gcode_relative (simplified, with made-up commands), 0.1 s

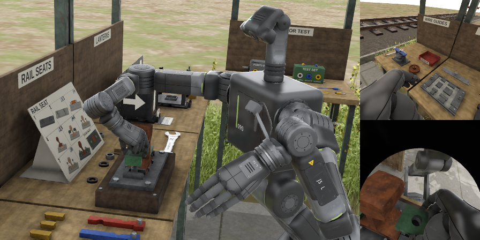R 373 -217 164, -18 -30 -94, -86 51 0, 32, tips 13 14 124, 13 79 125, 7 45 63, -10 43 56, -22 41 51. L 419 403 320, 32 -56 -77, -87 -50 0, 96, tips 15 12 123, 21 -106 124, 4 -106 125, -13 -107 122, -28 -104 102. Base. Camera 876 1247 794, -39 -87 -31, -92 39 6

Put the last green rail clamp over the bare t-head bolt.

T1 G91 G1 X0.2 Y0.1 Z-3.5 A-0.2 B0.0 C-0.3 S16.7
